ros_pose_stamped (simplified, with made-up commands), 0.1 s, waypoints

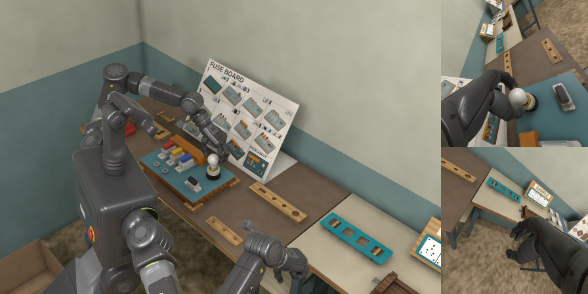R 360 -416 172, 0 0 -100, 100 0 0, 28, tips 15 25 125, 24 68 125, 7 68 125, -10 41 66, -21 39 59. L 444 181 135, -1 0 -100, -46 89 0, 53, tips 15 -13 124, 24 -81 125, 6 -81 125, -10 -40 64, -22 -40 58. Base. Camera -204 -1044 1272, 38 69 -62, 88 -48 1
right_pose: {position: {x: 0.3603, y: -0.4159, z: 0.1720}, orientation: {x: -0.707, y: -0.707, z: -0.001, w: 0.001}}
right_gripper: {position: 0.0277}
right_thumb: {thumb_x: 0.0150, thumb_y: 0.0253, thumb_z: 0.1248}
right_index: {index_x: 0.0239, index_y: 0.0680, index_z: 0.1252}
right_middle: {middle_x: 0.0067, middle_y: 0.0680, middle_z: 0.1253}
right_ring: {ring_x: -0.0098, ring_y: 0.0405, ring_z: 0.0660}
right_little: {little_x: -0.0214, little_y: 0.0387, little_z: 0.0595}
left_pose: {position: {x: 0.4438, y: 0.1806, z: 0.1352}, orientation: {x: 0.239, y: -0.971, z: -0.001, w: 0.003}}
left_gripper: {position: 0.0527}
left_thumb: {thumb_x: 0.0148, thumb_y: -0.0131, thumb_z: 0.1243}
left_index: {index_x: 0.0236, index_y: -0.0807, index_z: 0.1252}
left_middle: {middle_x: 0.0063, middle_y: -0.0808, middle_z: 0.1248}
left_ring: {ring_x: -0.0098, ring_y: -0.0397, ring_z: 0.0639}
left_little: {little_x: -0.0220, little_y: -0.0399, little_z: 0.0579}
base: {forward: 0.0000, left: 0.0000, turn_left: 0.000}

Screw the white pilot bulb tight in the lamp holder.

right_pose: {position: {x: 0.3607, y: -0.4159, z: 0.1715}, orientation: {x: -0.707, y: -0.707, z: 0.001, w: 0.003}}
right_gripper: {position: 0.0282}
right_thumb: {thumb_x: 0.0152, thumb_y: 0.0254, thumb_z: 0.1248}
right_index: {index_x: 0.0237, index_y: 0.0684, index_z: 0.1258}
right_middle: {middle_x: 0.0067, middle_y: 0.0685, middle_z: 0.1243}
right_little: {little_x: -0.0212, little_y: 0.0386, little_z: 0.0595}
left_pose: {position: {x: 0.4431, y: 0.1789, z: 0.1352}, orientation: {x: 0.518, y: -0.855, z: -0.001, w: 0.002}}
left_gripper: {position: 0.0529}
left_thumb: {thumb_x: 0.0157, thumb_y: -0.0125, thumb_z: 0.1243}
left_index: {index_x: 0.0235, index_y: -0.0805, index_z: 0.1252}
left_middle: {middle_x: 0.0065, middle_y: -0.0802, middle_z: 0.1248}
left_ring: {ring_x: -0.0098, ring_y: -0.0396, ring_z: 0.0652}
left_little: {little_x: -0.0214, little_y: -0.0399, little_z: 0.0584}
base: {forward: -0.0001, left: -0.0004, turn_left: 0.000}
